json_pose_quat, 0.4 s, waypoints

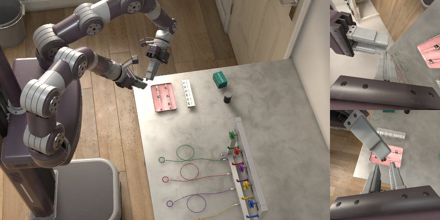R 377 173 144, 62 16 -77, 42 -89 15, 24. L 413 190 161, -39 -81 -44, 60 14 -79, 0. Camera 382 -916 1695, 4 52 -85, 100 -7 1
{"right": {"position": [0.377, 0.173, 0.144], "rotation": [0.004, -0.911, -0.229, -0.342], "gripper": 0.024}, "left": {"position": [0.413, 0.190, 0.161], "rotation": [0.015, 0.385, 0.755, -0.531], "gripper": 0.000}}

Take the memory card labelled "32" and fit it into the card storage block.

{"right": {"position": [0.356, 0.092, 0.156]}, "left": {"position": [0.479, 0.200, 0.139], "rotation": [0.081, 0.492, 0.761, -0.415]}}
